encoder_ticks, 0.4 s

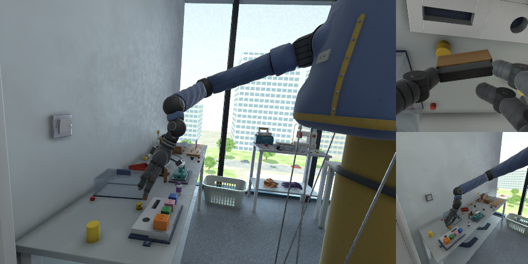R joints 67 41 -95 104 -57 -41 63, 773 -161 122, 41 4 -91, 16 98 11, 50, tips 0 -37 177, 15 43 178, -15 28 176. Torso joints 937. Base. Camera 700 582 464, -16 -98 -15, -99 15 7
2814,2510,972,3237,1394,1581,2762,50,0,-37,177,15,43,178,-15,28,176,937,0,0,2048

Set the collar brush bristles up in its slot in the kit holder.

2757,2532,970,3296,1433,1439,2909,36,0,-31,176,15,32,177,-15,31,177,937,0,0,2048
